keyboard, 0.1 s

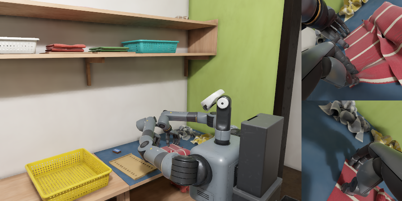R 147 646 1526, -1 100 1, 77 0 63, 46, tips 17 16 124, 26 77 125, 6 78 125, -15 76 121. L 25 636 1435, -2 100 4, -77 1 -64, 0, tips 16 -31 126, 23 -46 123, 6 -47 125, -13 -48 121. Base. Camera 663, 0 20 98, 100 2 0

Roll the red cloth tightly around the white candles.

R> a1 s1 x19 thumb 0 1 0 index 0 -2 0 middle 0 3 0 ring 0 -3 0
